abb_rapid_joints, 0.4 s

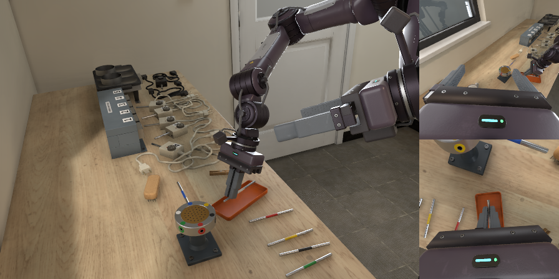R joints 55 58 -81 104 -48 -26 -86, 500 -200 47, 36 19 -91, 45 -89 0, 5. L joints 26 61 -8 137 -56 -17 -101, 499 121 394, 71 -58 -40, -69 -69 -22, 110. Torso joints 840. Camera 730 530 624, -21 -85 -48, -96 28 -7
T_ROB_R: MoveAbsJ [55.2,58.0,-80.6,104.1,-47.7,-25.9,-86.3], vmax, fine, tool0;
T_ROB_R: g_MoveTo 4.7;
T_ROB_L: MoveAbsJ [26.0,60.9,-8.5,136.5,-55.6,-17.3,-100.9], vmax, fine, tool0;
T_ROB_L: g_MoveTo 110.0;
Set_torso [840.3];

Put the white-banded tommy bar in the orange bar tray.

T_ROB_R: MoveAbsJ [54.7,57.8,-80.8,103.6,-46.9,-26.2,-86.6], vmax, fine, tool0;
T_ROB_R: g_MoveTo 0.0;
